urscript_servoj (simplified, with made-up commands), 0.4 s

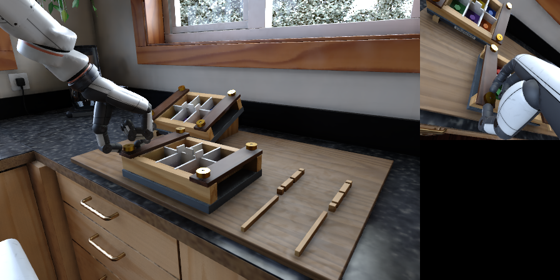R joints -41 -10 134 -57 46 69, 449 224 87, -1 -1 -100, 99 -14 -1, 15, tips 24 41 154, 25 92 157, 9 62 105, -14 57 94, -30 55 85. Torso joints 520. Base. Camera 146 -382 334, 65 68 -33, 71 -70 -3
servoj([-0.7144, -0.1672, 2.3411, -1.0026, 0.7984, 1.2031])
rq_move(228)
set_thumb([0.024, 0.041, 0.154])
set_index([0.025, 0.092, 0.157])
set_middle([0.009, 0.062, 0.105])
set_ring([-0.014, 0.057, 0.094])
set_little([-0.030, 0.055, 0.085])
set_torso([0.520])
set_base([0.000, 0.000, 0.0000])

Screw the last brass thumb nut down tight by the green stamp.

servoj([-0.6279, -0.2256, 2.3986, -0.8435, 0.5654, 0.9279])
rq_move(238)
set_thumb([0.024, 0.045, 0.154])
set_index([0.024, 0.091, 0.156])
